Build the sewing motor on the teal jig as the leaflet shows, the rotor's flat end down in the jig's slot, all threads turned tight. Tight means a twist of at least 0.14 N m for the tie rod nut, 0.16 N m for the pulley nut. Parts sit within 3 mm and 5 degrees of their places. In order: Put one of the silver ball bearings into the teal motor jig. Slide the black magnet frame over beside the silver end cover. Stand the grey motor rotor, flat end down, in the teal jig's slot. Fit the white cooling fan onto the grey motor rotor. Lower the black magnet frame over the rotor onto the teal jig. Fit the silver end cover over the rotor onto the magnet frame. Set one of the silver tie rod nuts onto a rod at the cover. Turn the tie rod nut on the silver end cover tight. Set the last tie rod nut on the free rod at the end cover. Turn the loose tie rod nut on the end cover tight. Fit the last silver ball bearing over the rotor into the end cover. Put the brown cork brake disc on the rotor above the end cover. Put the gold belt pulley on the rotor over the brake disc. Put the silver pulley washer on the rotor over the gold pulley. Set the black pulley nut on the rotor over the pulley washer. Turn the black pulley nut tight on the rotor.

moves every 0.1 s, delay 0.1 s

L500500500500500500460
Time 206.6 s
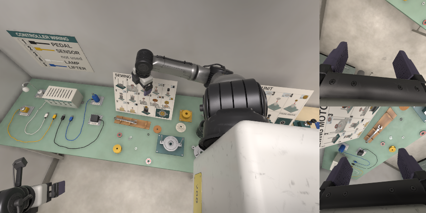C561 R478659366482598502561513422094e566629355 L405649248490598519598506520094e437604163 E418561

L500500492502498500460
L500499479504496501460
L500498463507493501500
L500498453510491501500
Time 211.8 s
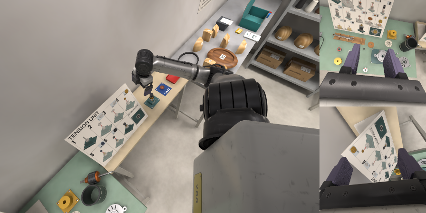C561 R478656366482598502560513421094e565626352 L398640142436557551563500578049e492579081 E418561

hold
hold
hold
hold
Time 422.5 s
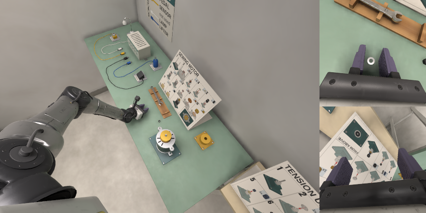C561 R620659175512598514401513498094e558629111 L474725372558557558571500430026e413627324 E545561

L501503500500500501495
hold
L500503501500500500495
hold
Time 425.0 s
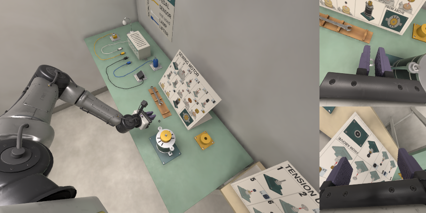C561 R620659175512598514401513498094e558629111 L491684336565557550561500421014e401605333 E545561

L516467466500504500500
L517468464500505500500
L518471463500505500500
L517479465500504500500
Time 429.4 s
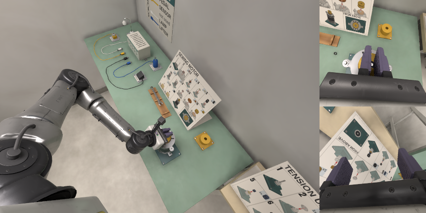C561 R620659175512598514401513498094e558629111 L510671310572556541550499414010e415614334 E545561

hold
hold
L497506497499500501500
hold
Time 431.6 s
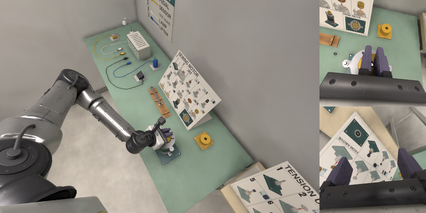C561 R620659175512598514401513498094e558629111 L511671310572556541550499413009e415613334 E545561

hold
L497506497499500502505
hold
hold
hold
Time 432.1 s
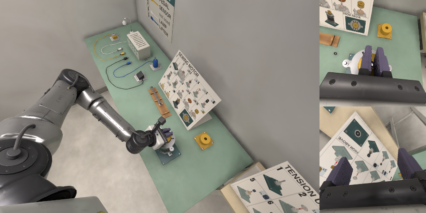C561 R620659175512598514401513498094e558629111 L511671310572556541550499413009e415613334 E545561

hold
hold
hold
L498503498500500501520
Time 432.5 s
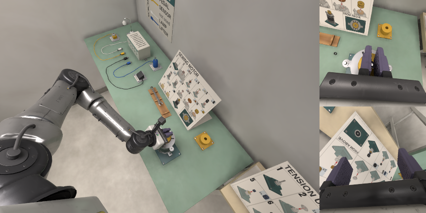C561 R620659175512598514401513498094e558629111 L511671310572556541550499413009e415613334 E545561

L500501499
L500500499
L499499499
L498493499
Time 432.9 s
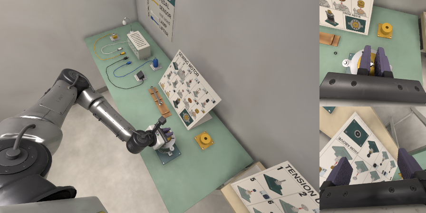C561 R620659175512598514401513498094e558629111 L511671309571557541550500413021e416613334 E545561

L497488499
L498484499
L500484500
L500490501
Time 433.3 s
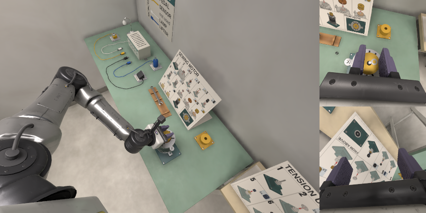C561 R620659175512598514401513498094e558629111 L510665309571557541550500413029e414611335 E545561

hold
hold
hold
hold
hold
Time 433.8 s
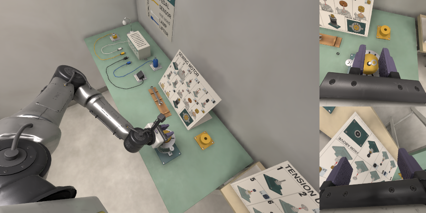C561 R620659175512598514401513498094e558629111 L510664309571557541550500413029e414610335 E545561

L502501498500510500500
L503501497500520500500
L502501496500529500500
L503501494500536501500e491470510
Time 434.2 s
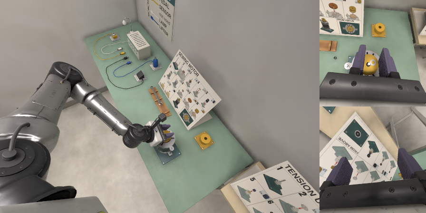C561 R620659175512598514401513498094e558629111 L511664308579557521526500403029e410604337 E545561

L503501493500541501500e499467512
L502500493500542500500e510466514
L500501493500541500500
L499501494500539500500
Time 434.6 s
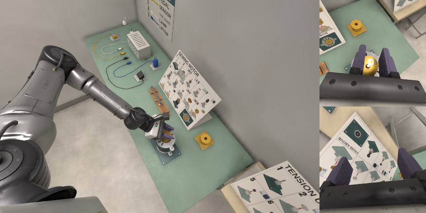C561 R620659175512598514401513498094e558629111 L511665305577557473467500406029e414591343 E545561

L499500495500532500500
L499501497500524501500
L499501498500513501500
hold
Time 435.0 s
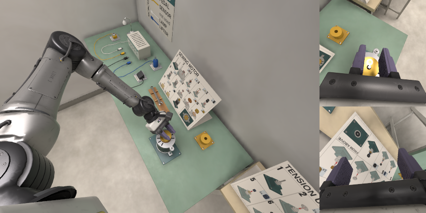C561 R620659175512598514401513498094e558629111 L511665304563557447436500423029e423584346 E545561

hold
hold
L501500500
hold
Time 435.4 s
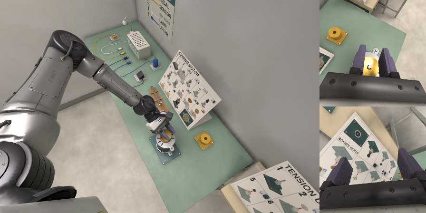C561 R620659175512598514401513498094e558629111 L511665304563557447436500423029e423584346 E545561

L501500500
L501500499
hold
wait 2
L499509501500501500497
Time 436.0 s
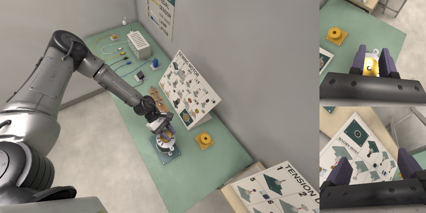C561 R620659175512598514401513498094e558629111 L511665303563557447436500423029e424584346 E545561

L498517502
L499517501
L499513500
L500509500
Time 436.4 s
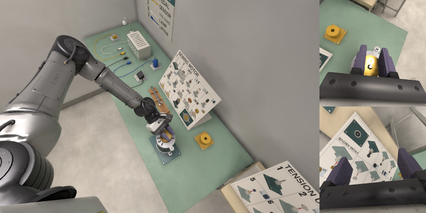C561 R620659175512598514401513498094e558629111 L511670304562557447435500424026e424590345 E545561

L500506500
hold
hold
hold
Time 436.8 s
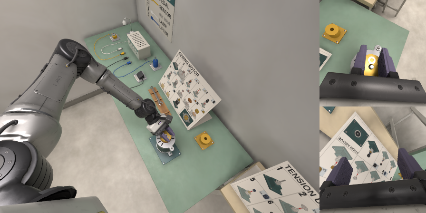C561 R620659175512598514401513498094e558629111 L511672304562557447435500424026e424591345 E545561

L499502499
L499502498500500500495
hold
hold
hold
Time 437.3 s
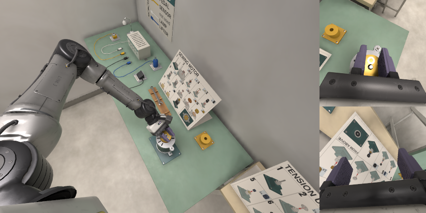C561 R620659175512598514401513498094e558629111 L511672303562557446435500424026e424591345 E545561

hold
L500502499500500501495
hold
L500502500500499500495
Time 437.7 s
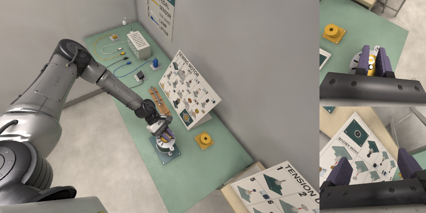C561 R620659175512598514401513498094e558629111 L511672303562557446435500424017e424591345 E545561

hold
L499502499500500500496
hold
L499502499500500501496
L499502499500500501505
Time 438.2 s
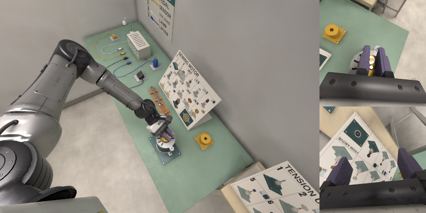C561 R620659175512598514401513498094e558629111 L511672303563557447435500424014e424591345 E545561

hold
hold
L499498500
L499493500
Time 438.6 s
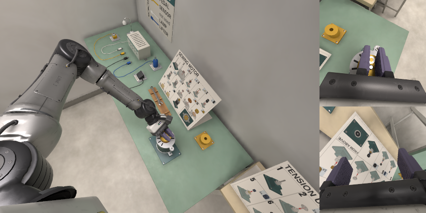C561 R620659175512598514401513498094e558629111 L511672303562557446435500424014e424590345 E545561

L500488500
L500486500
L498490502
L496495504
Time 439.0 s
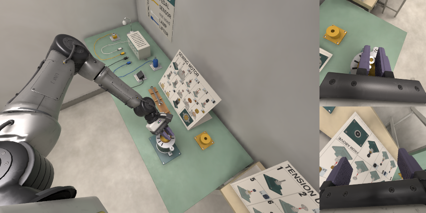C561 R620659175512598514401513498094e558629111 L511667304562557447435500424014e423586345 E545561

L494500506
L493502507
L495502505
hold
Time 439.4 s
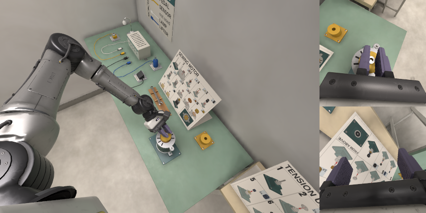C561 R620659175512598514401513498094e558629111 L508667306562557446435500424014e420586345 E545561

hold
hold
L500502499
L501503499501499500500
L501503499e502501500
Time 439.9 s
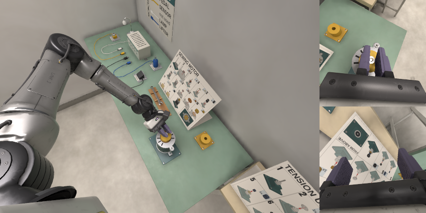C561 R620659175512598514401513498094e558629111 L508668306562557447435500424014e420587345 E545561

L500503500e502501500
L500504501e502502500
L500504500e501502500
Le501501500
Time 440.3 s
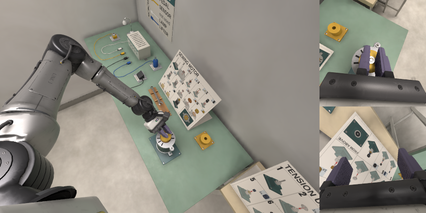C561 R620659175512598514401513498094e558629111 L508669306563558447436500423014e421587345 E545561

hold
hold
L500502500
L500505500
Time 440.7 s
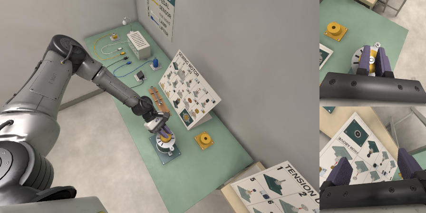C561 R620659175512598514401513498094e558629111 L508670306563558448436500423014e421587345 E545561

L500506500
L500505500
L500503500
L500502500
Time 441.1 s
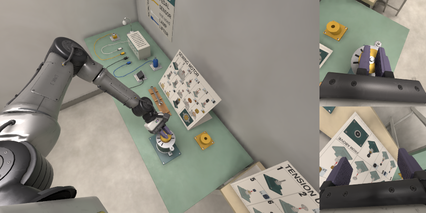C561 R620659175512598514401513498094e558629111 L508672306563558448436500423014e421589345 E545561

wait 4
L500501500500500500515
hold
hold
hold
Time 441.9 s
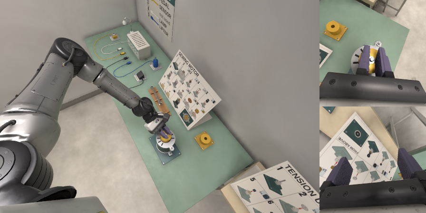C561 R620659175512598514401513498094e558629111 L508672306563558447436500423023e421589345 E545561

hold
hold
L500497500
L500491500
L500484500
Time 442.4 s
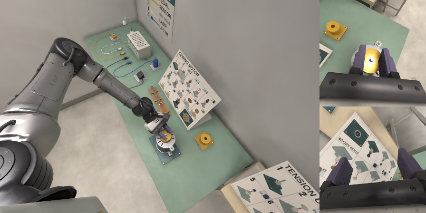C561 R620659175512598514401513498094e558629111 L508671306563558447436500423029e421588345 E545561

L500480500
L500483500
hold
L500498499
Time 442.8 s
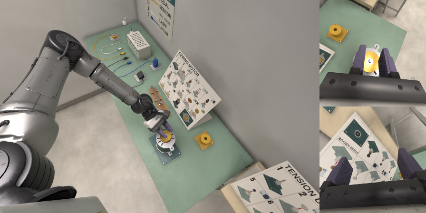C561 R620659175512598514401513498094e558629111 L508664306563558448436500423029e420583346 E545561

hold
hold
L500499504501493501497
L500499507502484502500
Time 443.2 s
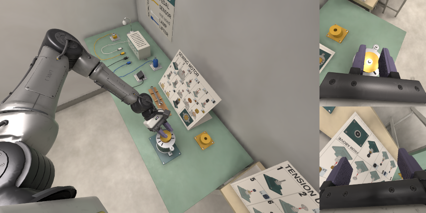C561 R620659175512598514401513498094e558629111 L508664306563558448437500423029e420583346 E545561

L500499510502476504500
L500499513502471505500
L500499514502469505500
L499501514502468506500e494506498
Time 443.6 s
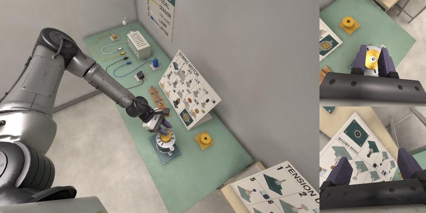C561 R620659175512598514401513498094e558629111 L508663311574563476469500405026e416582345 E545561

L498501514501467507500
L497502514500467507500
L497503514499467506500
L497505514499467506500
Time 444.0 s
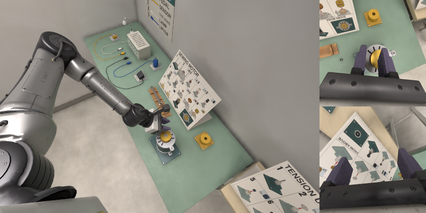C561 R620659175512598514401513498094e558629111 L507664317570571512517500401026e417586344 E545561

L496507513498466506500
L496509513497465506500
L495510513496465506500
L495510513496465505500e523512500
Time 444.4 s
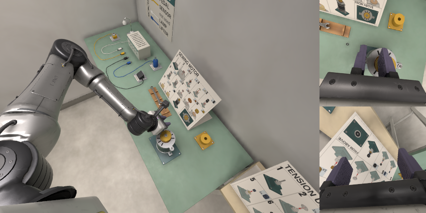C561 R620659175512598514401513498094e558629111 L506667322549577540563499422026e425593344 E545561

L494510512495465504500
L495510511494465504500
L494511511493463503500
L494511511493463502500
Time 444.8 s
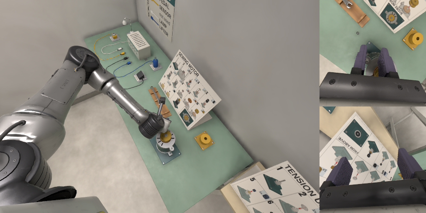C561 R620659175512598514401513498094e558629111 L503672327519584551594499465026e433599343 E545561

L494511510493463501500
L494511509493462500500
L495511509492461499500e508509497
L496512509492461498500
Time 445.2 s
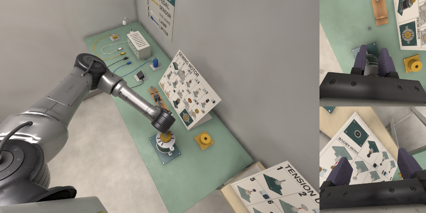C561 R620659175512598514401513498094e558629111 L500677331491589544598499522026e436604341 E545561

L496513509493461497500
L496517508494460496500
L497521508494459494500
L498524509495458493500
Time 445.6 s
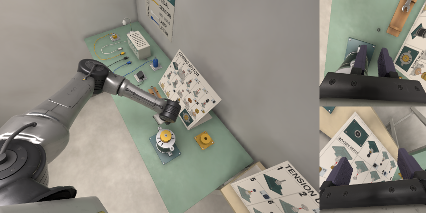C561 R620659175512598514401513498094e558629111 L499683335475594523568500574026e436609339 E545561

L498526509496458492500
L498528509498457492500
L499530510499457492500e494514491
L500530511500457491500e495514491
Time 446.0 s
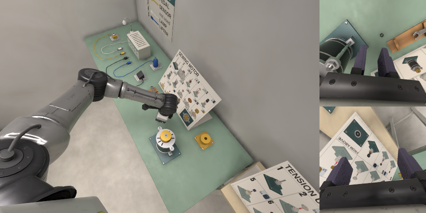C561 R620659175512598514401513498094e558629111 L498695339478597502510500600026e434616335 E545561

L500529511502456491500e493515490
L499530511503455491500e493517489
L500533512505455492500
L500534513506457493500
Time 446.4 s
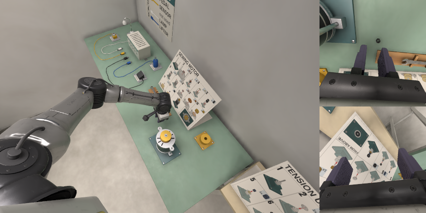C561 R620659175512598514401513498094e558629111 L498708344492600495446500584026e432624330 E545561

L500533511505465495500
L499528507504476497500
L500516504503487498500
L500505501
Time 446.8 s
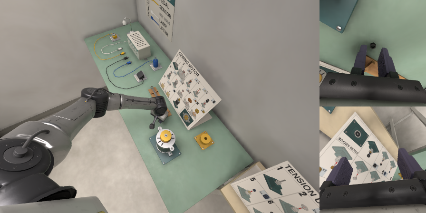C561 R620659175512598514401513498094e558629111 L498721348500600499414500551026e434630325 E545561

hold
hold
L501506501500505500500
L502512502500509501500
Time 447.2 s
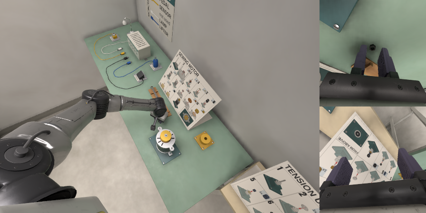C561 R620659175512598514401513498094e558629111 L498722348500600500414500550026e434631325 E545561

L502513501500507501500
L500510500
L499507500
L499505500
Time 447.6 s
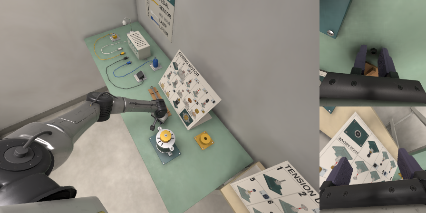C561 R620659175512598514401513498094e558629111 L498727349499600500418500557026e438633323 E545561

L500503500
hold
hold
L500500500500500500474
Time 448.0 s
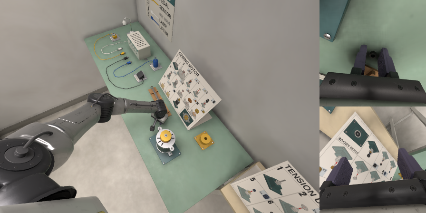C561 R620659175512598514401513498094e558629111 L498728349500600500418500557026e438633323 E545561

hold
hold
hold
hold
hold
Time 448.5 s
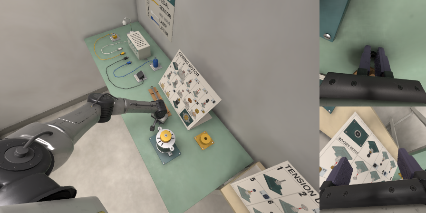C561 R620659175512598514401513498094e558629111 L498728349500600500418500557012e438633323 E545561

hold
hold
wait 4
L500487501
L500474500
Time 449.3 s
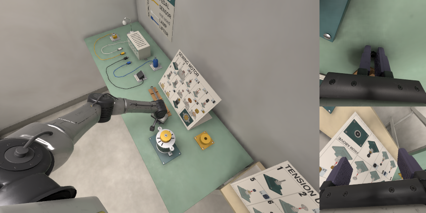C561 R620659174512598514401513498094e558629111 L498726348500600500418500557012e437632323 E545561

L499462501500499500500e480481516
L500455497500497500500e479478517
L501452492500493500500
L503454487499489500500
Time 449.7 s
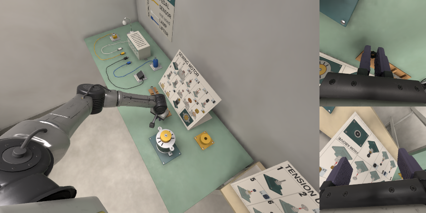C561 R620659175512598514401513498094e558629111 L498708347500600501415499553012e428624330 E545561

L504456481499484500500
L504457478500479500500
L504459474500476500500
L505461472499474500500
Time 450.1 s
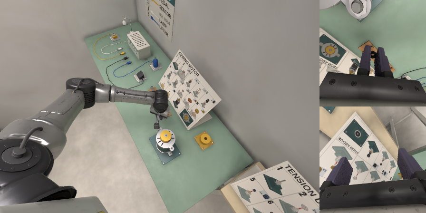C561 R620659175512598514401513498094e558629111 L500689338500600501404500526012e422620332 E545561

L506463470499473500500
L507464468500471500500e501499501
L507468464500468500500
L507472462500466500500
